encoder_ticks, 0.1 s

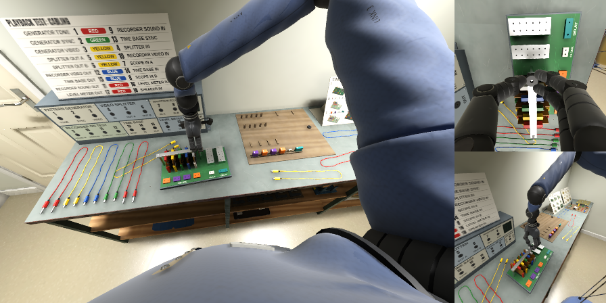R joints 112 10 -118 113 -60 10 11, 633 74 139, 0 0 -100, -100 2 0, 13, tips 0 -19 176, 15 17 177, -15 17 178. Torso joints 703. Base. Head -7 52. Camera 133 -11 712, 61 -7 -79, -12 -99 0
3320,2167,703,3331,1364,2167,2170,13,0,-19,176,15,17,177,-15,17,178,703,0,0,2048,1969,2637

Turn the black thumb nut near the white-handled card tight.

3302,2176,727,3328,1333,2162,2448,0,0,-5,171,15,9,174,-15,8,174,702,0,0,2048,1969,2637
